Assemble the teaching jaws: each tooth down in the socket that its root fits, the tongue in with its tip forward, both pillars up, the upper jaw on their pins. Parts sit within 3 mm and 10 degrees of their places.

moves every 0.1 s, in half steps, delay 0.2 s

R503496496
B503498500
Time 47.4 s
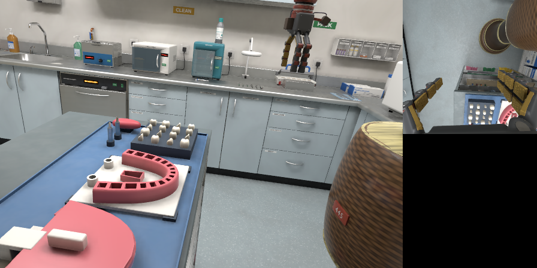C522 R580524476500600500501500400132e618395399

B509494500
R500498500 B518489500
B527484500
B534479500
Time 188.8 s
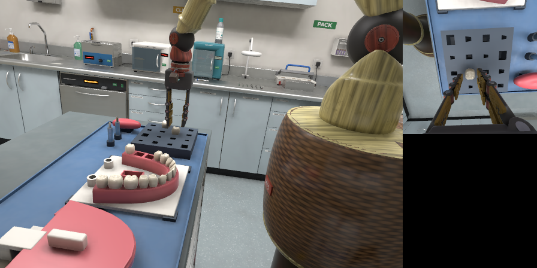C522 R484577464499600500401500510038e536424430

R502530499
R502528499503500501462
R505520496
R503510496
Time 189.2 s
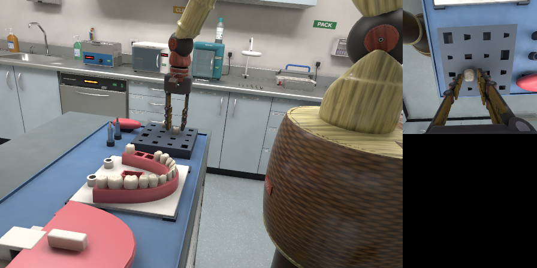C522 R484582465500600500401500510038e534426431

hold
hold
hold
hold
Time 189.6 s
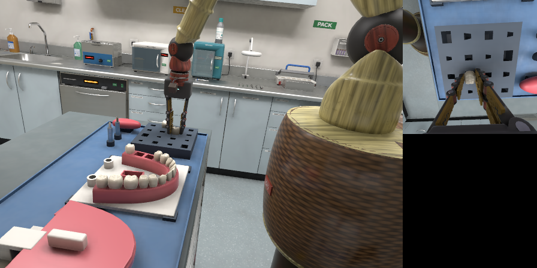C522 R484584465499600501401499510028e533428432

hold
hold
hold
hold
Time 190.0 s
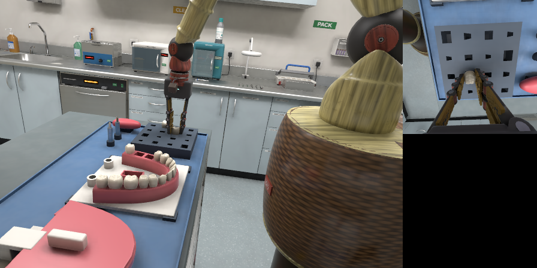C522 R484584465499600500401499510028e533428432

R503496496
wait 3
R504472498
R504446498500498500500
R500428496500488500500
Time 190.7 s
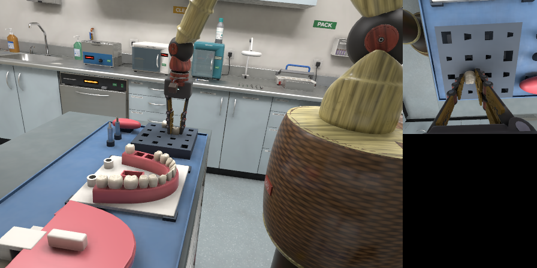C522 R484583465500600500401499510027e534427431

R499430489499476498500
R492436479499468498500
R487444468500464500500
R483460455500462500500
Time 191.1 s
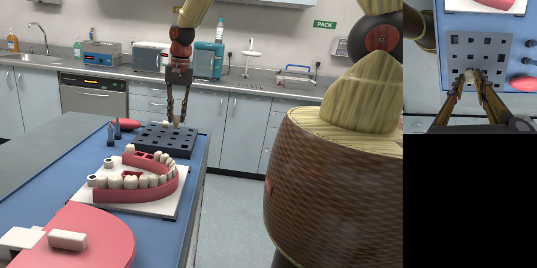C522 R484570463499600500400499496027e539419427

R481472445500460500500
R480484439499460498500
R477492438498460501500
R477496438498460501500
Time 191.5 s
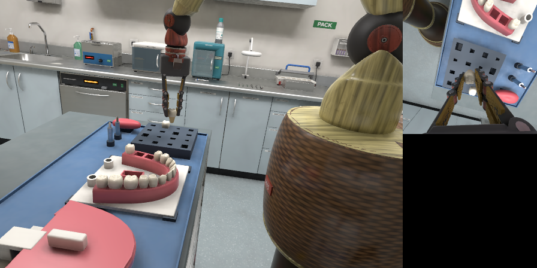C522 R480564454499600501404500472027e540416421

R477496438498462501500
R479496437500462500500
R479498437500462500500
R477496438498460501500
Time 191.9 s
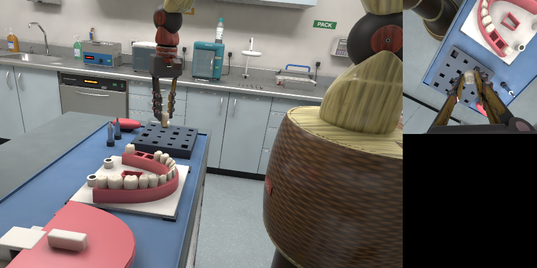C522 R474564440500600501417500444027e537415414

R477496438498460501500
R477496438498460501500
R477498438500462500500
R477500438500462500500
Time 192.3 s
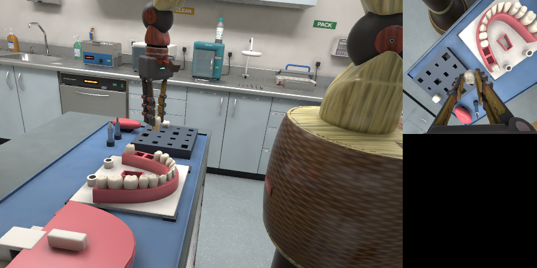C522 R469564427500600500436500423027e535415407

R478504440498462501500
R481516445498460501500
R485528454498462501500
R491542471498474501500
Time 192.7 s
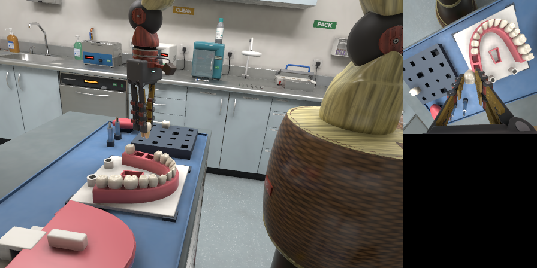C522 R464565415500600500460500408027e531417402

R498544490
R503530501
R505510502501500502500
hold
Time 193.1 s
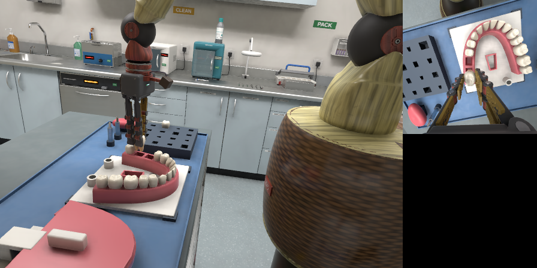C522 R463574411500600500471500404027e526422401

hold
R503502501
R501508502
R501518502
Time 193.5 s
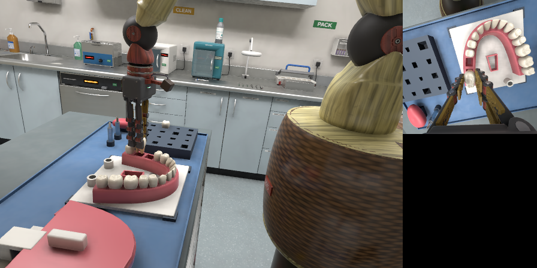C522 R463574411499600500471500404027e526422401

R501522502
R503524501
R502518499500500500511
R502512499
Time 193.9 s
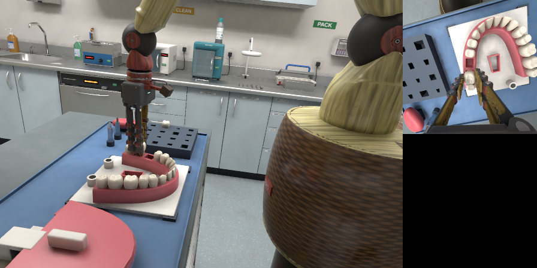C522 R463579412500600500471500404027e523425401

R504506500
R504502500
hold
hold
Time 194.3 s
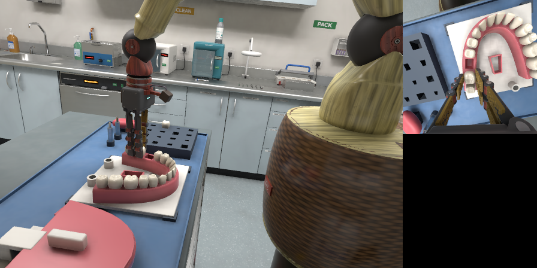C522 R463581412500600500471500404036e522426401

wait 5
R504498503
hold
hold
hold
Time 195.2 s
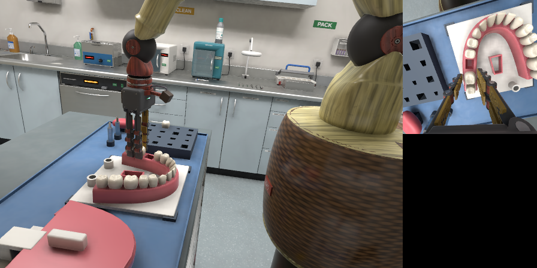C522 R463582412500600500471500404039e522426402

R500472500
R502448504500502500500
R504440522501516502500
R509454542500530500500
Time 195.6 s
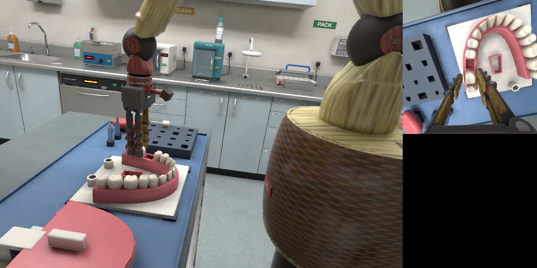C522 R463577412500600500471500404039e525423401

R511472561500540500500
R511484570500540500500
R512494572500540500500
R513494569500540500500
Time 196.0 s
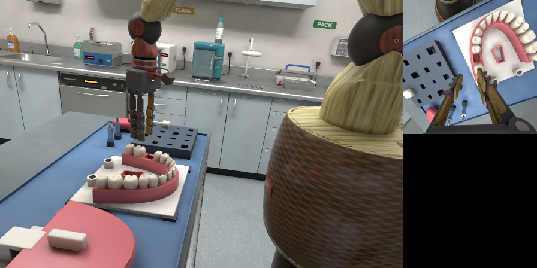C522 R465571423499600500448500414039e529420406

R514496568500540500500
R513496571500540500500
R513496571502540499500
R512496572502540499500
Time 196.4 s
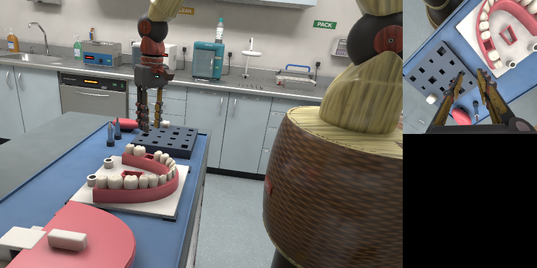C522 R467570437499600499426499432039e530421414

R513498569502540499500
R513498569500540500500
R513496569500540500500
R513496569503540501500
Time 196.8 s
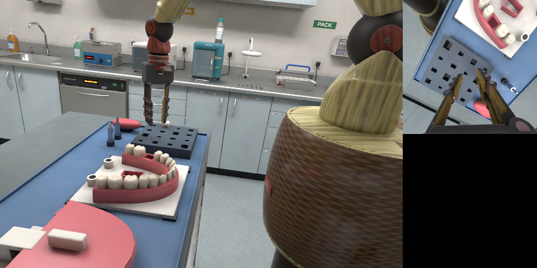C522 R469571450500600500412500453039e531422420

R513498569503540501500
R514500567502540499500
R512504567500540500500
R512510563502538499500
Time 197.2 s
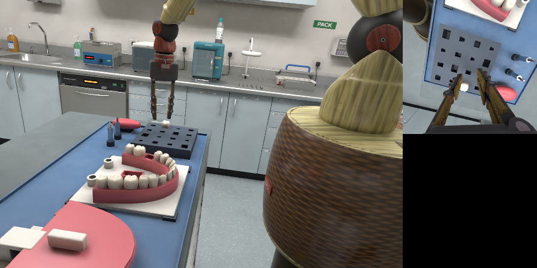C522 R471571465499600500402499480039e532424427

R511524552502534499500
R507532534503528501500
R505524515501516502500
hold
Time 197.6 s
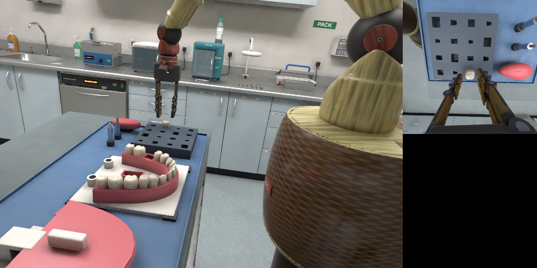C522 R473575478500600499400500506039e532428435

hold
hold
hold
hold
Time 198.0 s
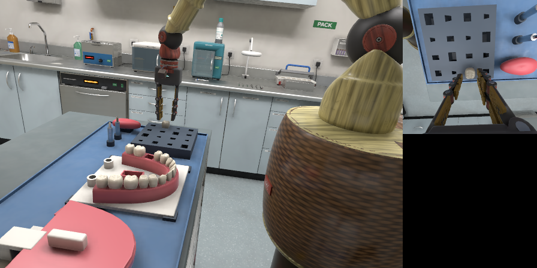C522 R474577479499600500401499510039e531430437

hold
R501496497
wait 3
R501508497
R502520495
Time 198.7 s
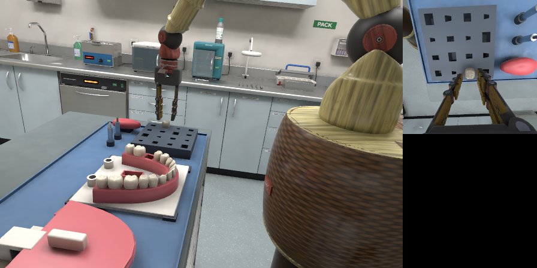C522 R473577479499600500401499510039e531430437

R502530495
R501528497500502500462
R502520499
R502508499
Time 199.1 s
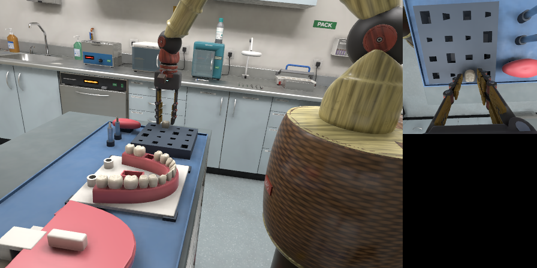C522 R473582478500600500401500510039e530433438

R503502496
hold
hold
hold
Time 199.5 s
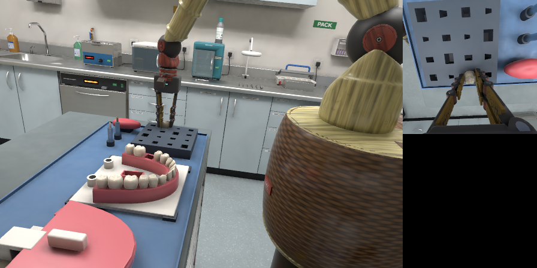C522 R473584478499600500401499511028e529435439

hold
hold
R504472498
R503444496502496499500
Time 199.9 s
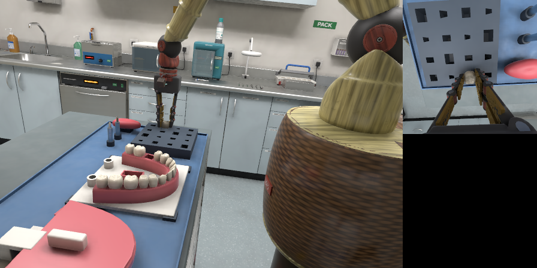C522 R473584478499600500401499511028e528435439

R501418493500484500500
R502416481500472500500
R499428461500464500500
R498446439500460500500
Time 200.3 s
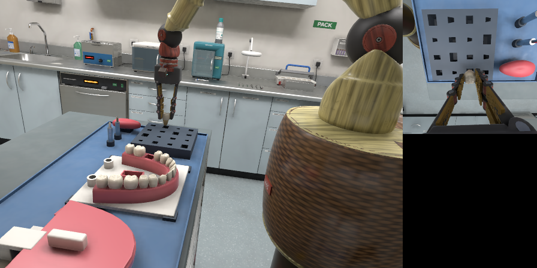C522 R473573477499600500400499504027e532429436

R499468423499458498500
R500482416499458498500
R499492414499460498500
R499496414498460501500
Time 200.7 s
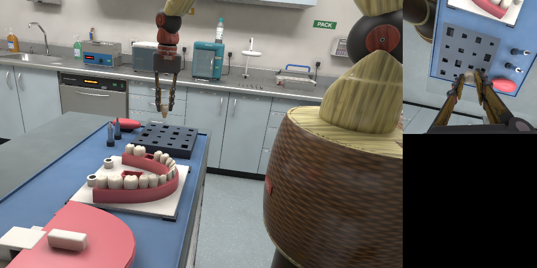C522 R473564463500600501404500472027e536420425

R499496414498460501500
R501496413498460501500
R499496414500460500500
R501498413500458500500
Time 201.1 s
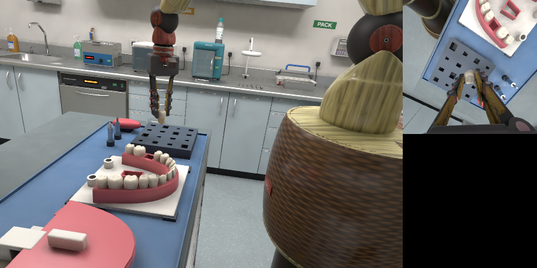C522 R472564448500600500414500449027e536417419

R499496412498458501500
R501496413498460501500
R499496414498460501500
R500500416498460501500
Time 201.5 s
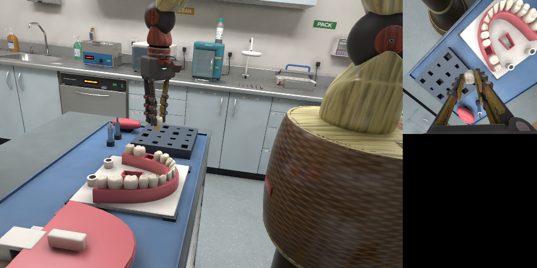C522 R472564430499600501432500426027e536415410

R499512419497458499500
R499526428499462498500
R500542453500474500500
R500548482498486501500
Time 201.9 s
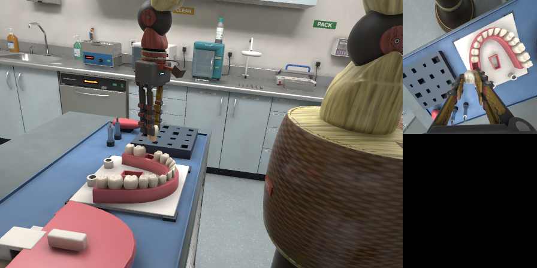C522 R471567411500600501459501409027e534415400

R504534498
R502510504
hold
hold
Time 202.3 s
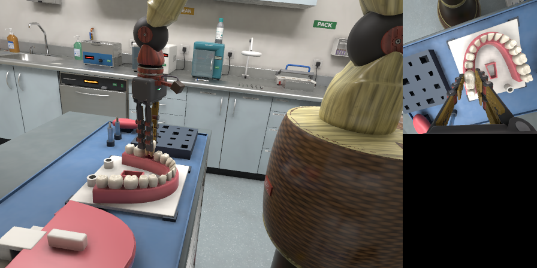C522 R471574409500600500465500406027e530419399

hold
hold
R501498502
R501498502
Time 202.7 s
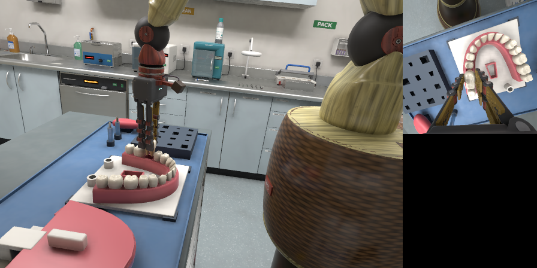C522 R471574409500600500465500406027e530419399

hold
hold
R504502503
R504508503
R504518503
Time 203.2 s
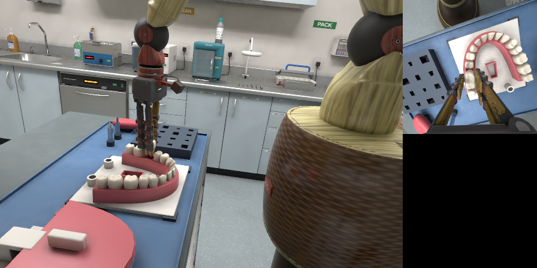C522 R471574409500600500465500406027e530419400

R503524501
R504526500
R504522500501500502510
R503512501
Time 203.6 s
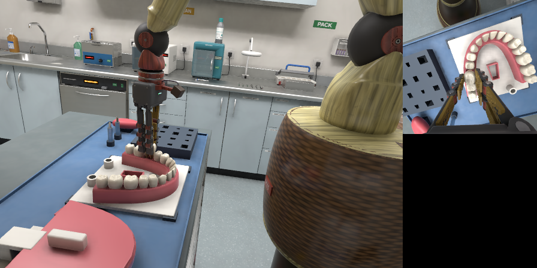C522 R471578409500600500465500406027e528421400

R502506499
hold
R503500501
hold
